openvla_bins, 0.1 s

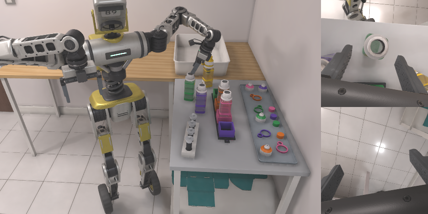R -280 -45 998, 2 81 58, 91 -25 32, 110. L 185 -213 1485, -38 69 61, 23 -57 79, 72. Base. Camera 903, -2 -81 -58

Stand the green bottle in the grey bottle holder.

128 128 128 128 128 128 255 124 127 131 129 128 132 166 128 128 128
